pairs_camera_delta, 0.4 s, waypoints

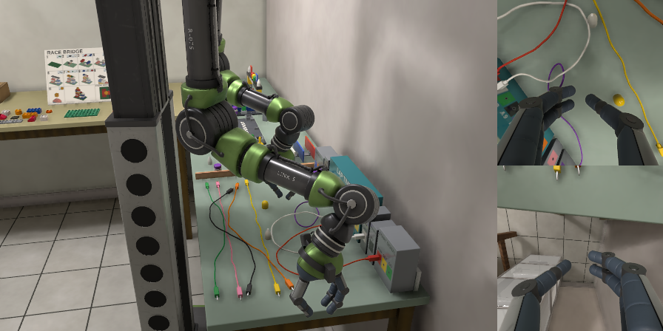R 140 283 874, 5 89 46, 94 -20 28, 25, tips 0 -22 146, 12 20 147, -12 21 146. L 107 81 1294, 16 93 32, -87 -2 49, 15, tips 0 16 146, 12 -15 147, -12 -15 146. Base. Camera 1508, -2 -90 -44

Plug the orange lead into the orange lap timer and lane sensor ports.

R: position x=-14 y=+10 z=-9 rotation rx=-1.2 ry=+5.0 rz=+4.2 grip=-1 thumb thumb_x=+0 thumb_y=+0 thumb_z=+0 index index_x=+0 index_y=+0 index_z=+0 middle middle_x=+0 middle_y=-1 middle_z=+0 | L: position x=-31 y=-7 z=+18 rotation rx=+1.0 ry=-11.7 rz=-1.8 grip=+1 thumb thumb_x=+0 thumb_y=+0 thumb_z=+0 middle middle_x=+0 middle_y=+0 middle_z=+0 | base forward=+0 left=+0 turn_left=+0.0
